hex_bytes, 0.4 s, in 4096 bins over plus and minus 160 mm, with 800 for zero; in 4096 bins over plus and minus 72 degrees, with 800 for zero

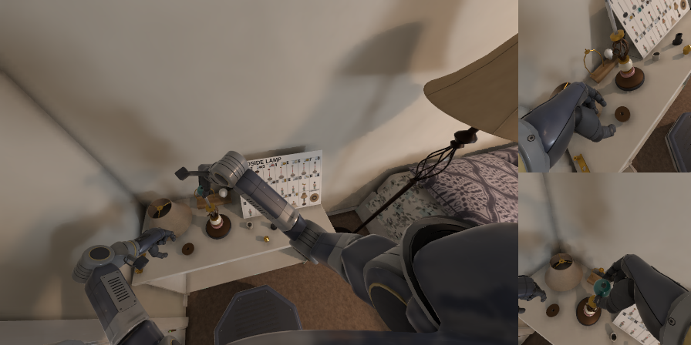R -196 500 339, -34 93 -15, -39 0 92, 21, tips 14 22 124, 15 71 125, 7 45 63, -10 43 56, -22 42 51. L -343 690 203, 20 98 -4, -20 0 -98, 26, tips 15 -18 124, 15 -76 126, 6 -44 74, -10 -40 66, -21 -39 60. Base. Camera 832, 0 77 64, 100 0 0

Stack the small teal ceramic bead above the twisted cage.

7C97FB8A1800800800F10800800800800800800800800800800800800800800800800800800800800800BA2800800800800800800800800800800800800800800800800800800
